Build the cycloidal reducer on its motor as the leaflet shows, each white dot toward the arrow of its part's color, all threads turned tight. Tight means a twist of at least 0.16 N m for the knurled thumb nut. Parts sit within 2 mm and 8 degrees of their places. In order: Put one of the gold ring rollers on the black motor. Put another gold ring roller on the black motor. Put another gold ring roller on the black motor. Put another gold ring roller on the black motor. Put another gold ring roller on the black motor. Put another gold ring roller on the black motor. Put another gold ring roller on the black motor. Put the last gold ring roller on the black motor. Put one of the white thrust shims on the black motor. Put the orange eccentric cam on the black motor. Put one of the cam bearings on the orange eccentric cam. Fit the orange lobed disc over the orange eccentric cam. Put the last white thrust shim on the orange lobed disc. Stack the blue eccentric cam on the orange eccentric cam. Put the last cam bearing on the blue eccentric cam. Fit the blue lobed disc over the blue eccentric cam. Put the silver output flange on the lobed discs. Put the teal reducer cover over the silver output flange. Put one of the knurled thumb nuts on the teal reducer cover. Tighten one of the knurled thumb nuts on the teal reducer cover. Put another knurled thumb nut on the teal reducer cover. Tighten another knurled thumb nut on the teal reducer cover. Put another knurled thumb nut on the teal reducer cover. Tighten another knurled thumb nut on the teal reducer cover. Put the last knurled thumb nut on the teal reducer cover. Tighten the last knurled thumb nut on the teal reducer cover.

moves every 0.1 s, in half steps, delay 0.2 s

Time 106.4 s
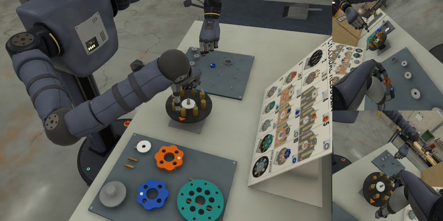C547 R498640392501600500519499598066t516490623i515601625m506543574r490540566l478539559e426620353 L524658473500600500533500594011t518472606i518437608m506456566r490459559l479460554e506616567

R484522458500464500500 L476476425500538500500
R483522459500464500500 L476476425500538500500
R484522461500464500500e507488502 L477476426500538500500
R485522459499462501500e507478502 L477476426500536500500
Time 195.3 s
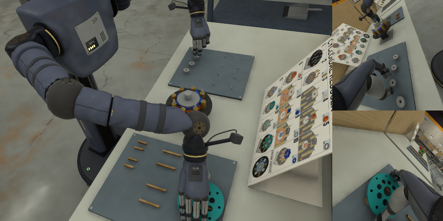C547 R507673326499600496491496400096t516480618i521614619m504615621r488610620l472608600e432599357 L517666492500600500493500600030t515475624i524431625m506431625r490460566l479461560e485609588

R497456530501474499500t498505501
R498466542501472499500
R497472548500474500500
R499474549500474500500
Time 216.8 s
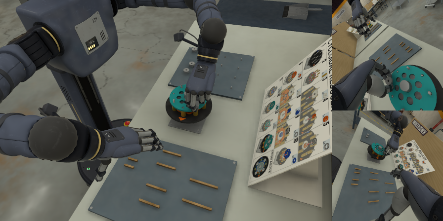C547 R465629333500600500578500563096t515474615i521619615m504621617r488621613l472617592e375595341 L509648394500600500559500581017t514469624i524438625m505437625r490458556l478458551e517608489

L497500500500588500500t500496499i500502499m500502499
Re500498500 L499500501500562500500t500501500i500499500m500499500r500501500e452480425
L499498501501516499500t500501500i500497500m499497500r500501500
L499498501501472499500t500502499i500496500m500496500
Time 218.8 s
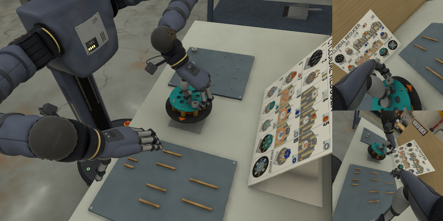C547 R465629333500600500578500563096t515474615i521619615m504621617r488621613l472617592e375595341 L509647394500600499406500534026t515473624i524433625m506432625r490460566l478461559e510588480

L497500500503424500500m500509500e465538437
L497502503503456500500t500496500i500504500m500504500
L500502503501496501500t501501500i500504500m500499500
L499502501501536501500t501498499i500501500m500502499
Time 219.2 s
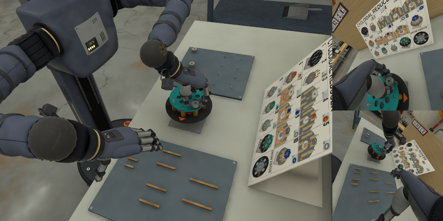C547 R465629333500600500578500563096t515474615i521619615m504621617r488621613l472617592e375594341 L509647394500600500402500479020t514471624i524436625m507437626r490460566l479461559e503594467

L501502501500576500500t501493498i499502499m500505498r500500499l500500499
L499502501500600500500t501490498i499503499r500500497l501500497
L499500501500608500500i499504499e549502588
L499500501499608501500t500491498i500505499m499505499r500500497l501499497
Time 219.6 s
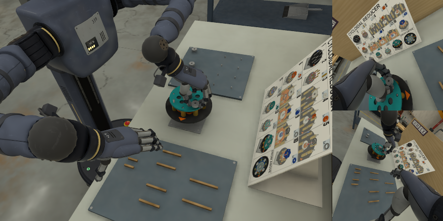C547 R465629333500600500578500563096t515474615i521619615m504621617r488621613l472617592e375595341 L509648394500600500404500527018t515470624i523436625m507439625r490460565l479461558e510594478

L499500501500608503500t500491497i499506498r500500497l501499497
L497500500501606501500t500490497i499507498m500506498e527526564
L497500500500598500500r500500497l500500498
L497500500499590501500m500506497l500500498
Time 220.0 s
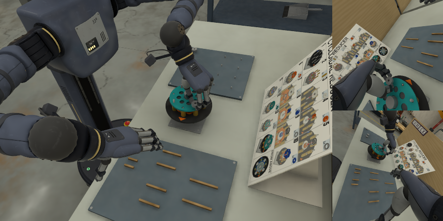C547 R465629333500600500578500563096t515474615i521619615m504621617r488621613l472617592e375595341 L509648394500600501452499588017t515469624i523436625m506438625r490460561l479460554e517597494

L497500500500586503500r500499497l500500498
L499500501500584503500
L499500501499586501500
L497500503500592500500m500506498r500499498l500499499
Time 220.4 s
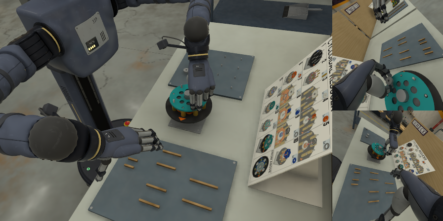C547 R465629333500600500578500563096t515474615i521619615m504621617r488621613l472617592e375595341 L509648394500600501514499599017t515469624i523436625m506439625r490459558l479460552e519605496

L497500503500598500500
L499500501501604501500
L497500503501602501500t500493498i500505498m500504498
L497500503500584500500t500498500i500501500m500501500
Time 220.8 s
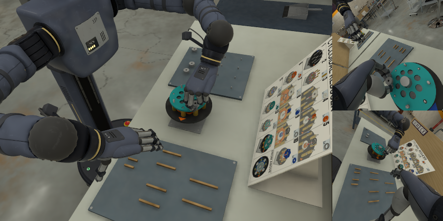C547 R465629333500600500578500563096t515474615i521619615m504621617r488621613l472617592e375594341 L509648394500600500576500566017t515469624i523436625m506438625r490458556l479459551e514611483

Re500502500 L497498503500554497500t500501500i500498500m500499500r500500501e460476437
L498498504500508497500t501501500i500496501m500497501
L500500503501464499500t500501499i500496500m500496500
L503500503501426499500i500498500e549508582
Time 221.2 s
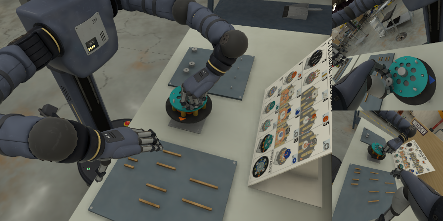C547 R465629333500600500578500563096t515474615i521619615m504621617r488621613l472617592e375595341 L508648394500600500595500532022t514473624i524435625m506437625r490458557l479459551e507609471

L503500503500404500500
L500500503499398499500t501499500
L499500501497400500500m500499500r500501501l500501502e530474575
L499498499497406500500m500499500
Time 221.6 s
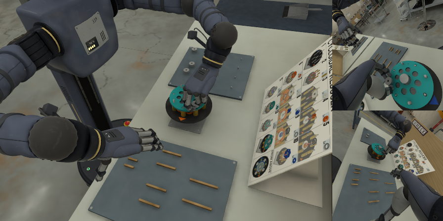C547 R465629333500600500578500563096t515474615i521619615m504621617r488621613l472617592e375595341 L509648394500600501558499582024t514473623i524433625m506434625r490458557l479459551e517610489

L500498500497412500500
L500498500499414499500t500501500r500500502l500500502
L500500500500414500500t500501501r500502503e497474497
L499498499499414501500r500500505
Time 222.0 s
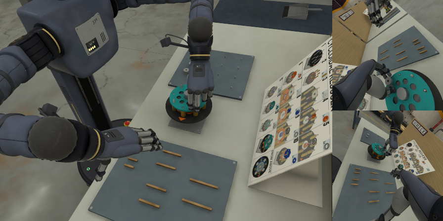C547 R465629333500600500578500563096t515474615i521619615m504621617r488621613l472617592e375595341 L509648394501600501495499600025t515472624i524433625m506433625r490459559l478460553e519600498

L499500499499408501500l500500502
L500500500500398500500r500499503
L500500500501394499500r500500502
L500498497501392499500t500501500r500500502l500500502e458482414
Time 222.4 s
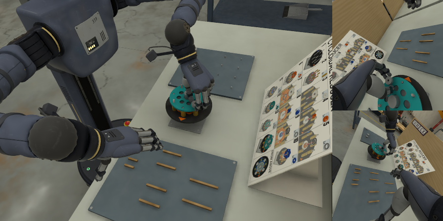C547 R465629333500600500578500563096t515474615i521619615m504621617r488621613l472617592e375595341 L509648394499600500433500574026t515473625i524433625m506433625r491460564l478460556e516596491

L499500499501392499500
L500500500501396499500t500496500i500503500m500503500l501501503e447496413
L499500501503414500500t500494500i500505500m500505500
L499498501501436501500i500505500m500505500
